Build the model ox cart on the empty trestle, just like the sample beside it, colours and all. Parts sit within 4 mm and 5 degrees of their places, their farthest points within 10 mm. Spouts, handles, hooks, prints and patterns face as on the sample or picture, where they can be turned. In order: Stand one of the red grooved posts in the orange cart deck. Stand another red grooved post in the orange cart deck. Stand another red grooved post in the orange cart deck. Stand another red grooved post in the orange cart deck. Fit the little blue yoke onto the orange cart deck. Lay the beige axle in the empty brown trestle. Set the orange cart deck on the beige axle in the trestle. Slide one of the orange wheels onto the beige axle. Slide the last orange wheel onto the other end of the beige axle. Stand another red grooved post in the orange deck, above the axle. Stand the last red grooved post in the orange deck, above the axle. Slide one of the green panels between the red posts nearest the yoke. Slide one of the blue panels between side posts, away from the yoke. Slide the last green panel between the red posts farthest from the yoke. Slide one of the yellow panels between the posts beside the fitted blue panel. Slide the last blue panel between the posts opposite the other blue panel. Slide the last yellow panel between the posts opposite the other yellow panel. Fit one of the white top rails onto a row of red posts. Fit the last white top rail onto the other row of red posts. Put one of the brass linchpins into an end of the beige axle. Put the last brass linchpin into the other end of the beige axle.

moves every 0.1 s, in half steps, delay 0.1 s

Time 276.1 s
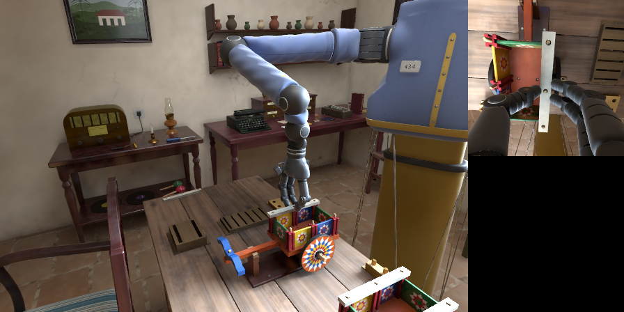C520 R546620455500600498461501592016t500480676i515518677m485518677e502494545

Rt500499500i500501500m500501500
R504498501t500498500i500502500m500502500
Rt500497500i500503500m500503500
Rt500497500i500503500m500503500
hold
Rt500498500i500503500m500502500
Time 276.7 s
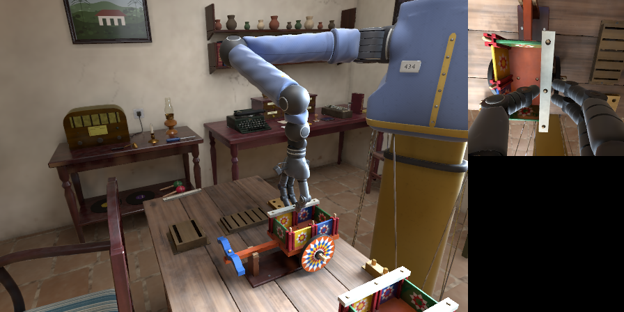C520 R546620455500600498461501592024t500475676i515522678m485522678e502494544

Ri500503500m500502500
Rt500499500m500502500
hold
Rm500501500
hold
R503494500
R503486500
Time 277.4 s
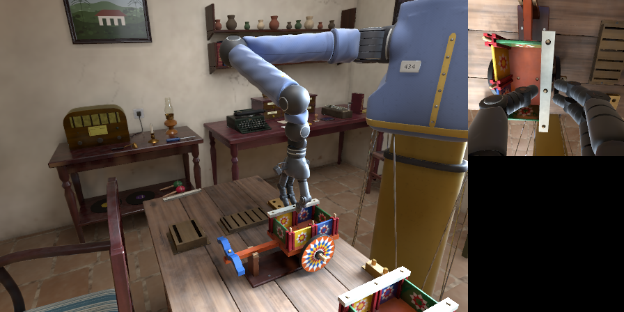C520 R546620455500600498461501592028t500474676i515525678m485524678e502494545

R501474501500502500500t500497500i500502500m500503500
R493462510500508500500
R480456520500516500500t500498500i500502500
R465472536500526500500
R456492544500534500500
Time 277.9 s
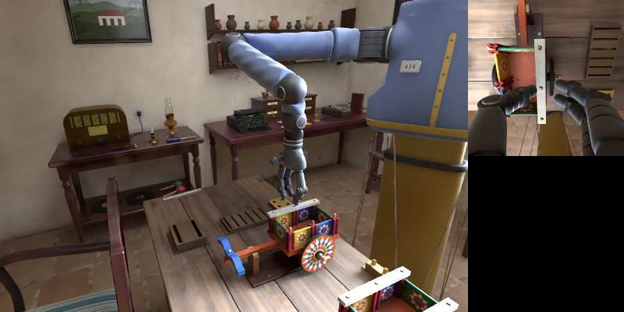C520 R543612458499600498469502595033t500472676i515526678m485527678e502490549

R451508547500538500500e502506566
R449512548501540501500
R452514545503538500500
R452514545500538500500
R452516548500538500500
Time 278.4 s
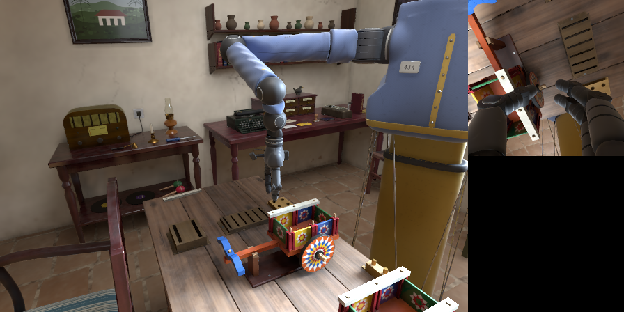C520 R527616472500600499508501600033t500472676i515527678m485527678e503492569

R451516550500538500500e510512558
R451514547501538501500e507508552
R451514547501538501500e509506551
R452516548500538500500
R451514547500538500500
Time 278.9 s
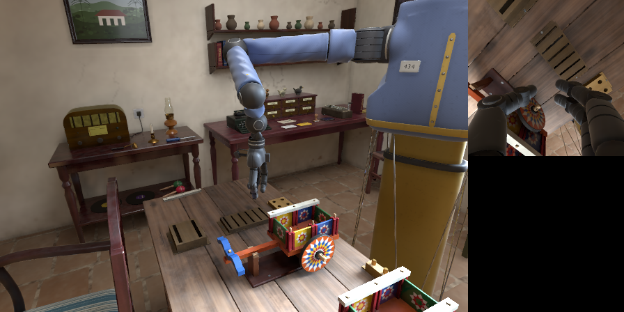C520 R513621485500600499542501591033t500472676i515527678m485527678e505495584

R451514547500538500500
R451514547501538501500
R452516548500538503500
R452514548499538501500e513508541
R452514548500538500500e511502537
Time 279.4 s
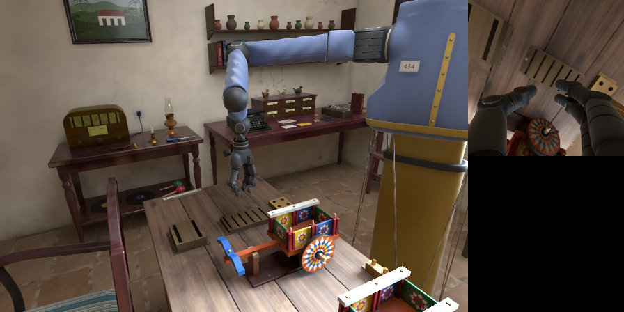C520 R501625496500600499569501573033t500472676i515527678m485527678e508497594

R454514547500536500500
R451516547501538501500
R449514548501538501500
R451514547500538500500
R451514547499538501500
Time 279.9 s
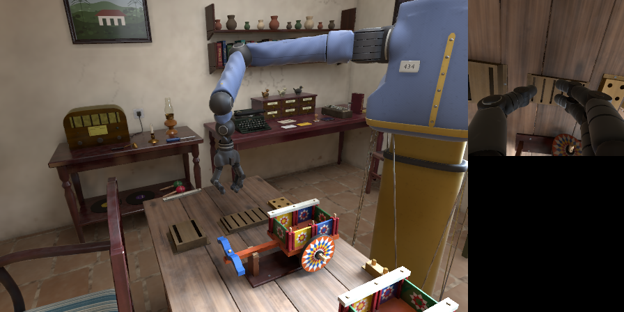C520 R485631511501600500591500541033t500472676i515527678m485527678e512499605

R452514548500538503500
R456514544501536501500
R473506527500522500500e501500504
R492498509
hold
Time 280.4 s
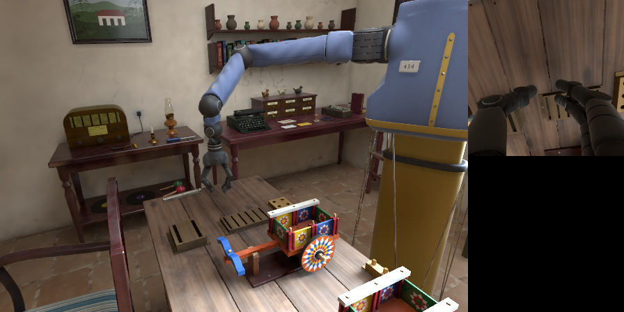C520 R476634519501600499598500518033t500472676i515527678m485527678e513500609

hold
hold
R503498500
R492502511500510500500
R470510530500524500500
R455514545500534500500
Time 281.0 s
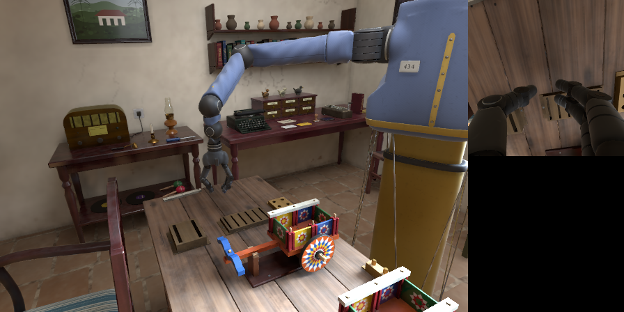C520 R474635521500600499599500513033t500472676i515527678m485527678e514500610

R451514550500538500500
R452514548501538501500
R452514548501538501500
R452514545499538501500
R451514547499538501500e500506500
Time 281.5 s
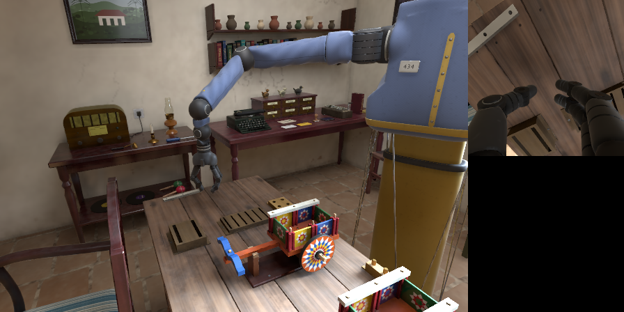C520 R462639533501600500598499482033t500472676i515527678m485527678e515502612

R451514550501538501500
R449512546501538501500
R452516548501538501500
R452514548499538501500
R451514550500538500500
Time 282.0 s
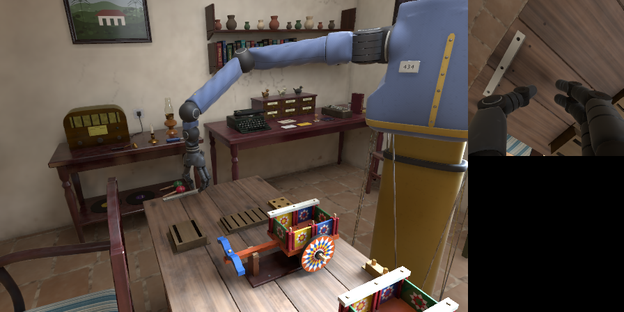C520 R446644547501600499584499446033t500472676i515527678m485527678e515505613

R452512548501538501500
R454514544501538501500
R456514541500534503500e491512475
R461514537500530503500e487516470
R469514531501524501500
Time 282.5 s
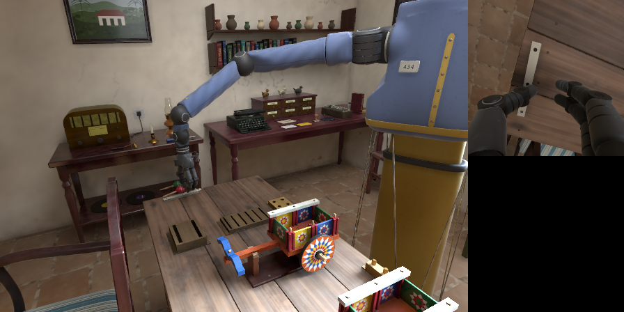C520 R434649558501600499563499422033t500472676i515527678m485527678e514507610

R477516526501520501500
R483514520500516503500
R490512513501510501500
R497506506500504500500
R500500500500502500500
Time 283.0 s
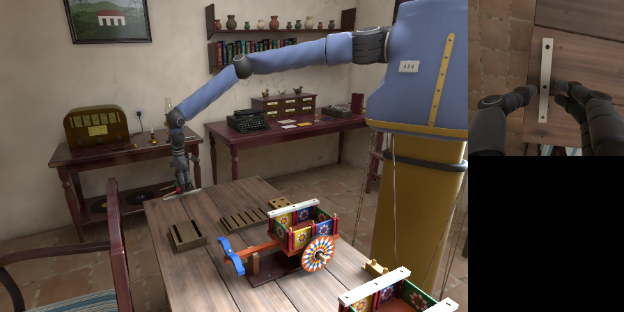C520 R427654564500600499549499413033t500472676i515527678m485527678e513511605

hold
hold
hold
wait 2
R503504500
R503514500500500503500
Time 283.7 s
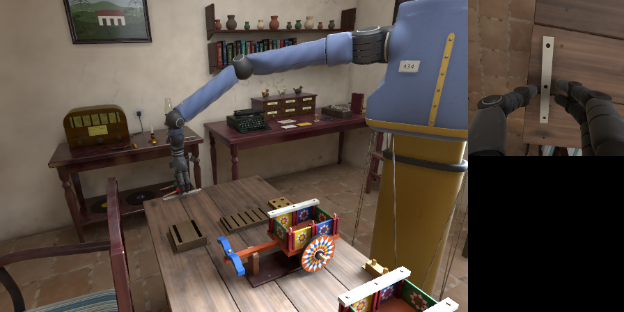C520 R427654565500600499548499412033t500472676i515527678m485527678e513512605

R503522500
R503522500
R503516500
R504510501
hold
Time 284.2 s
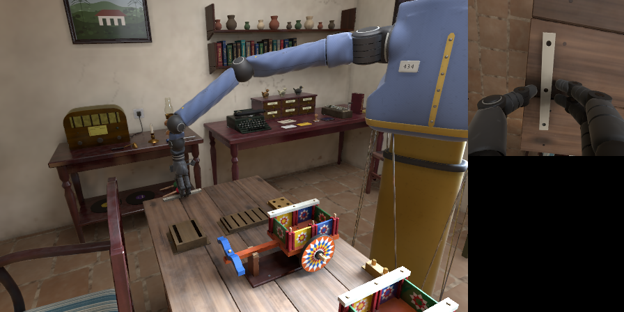C520 R426660565499600499548500412033t500472676i515527678m485527678e512514603

hold
Rt500504500i500496500m500496500
hold
Rt500504500i500496500m500496500
Rt500504500i500496500m500496500
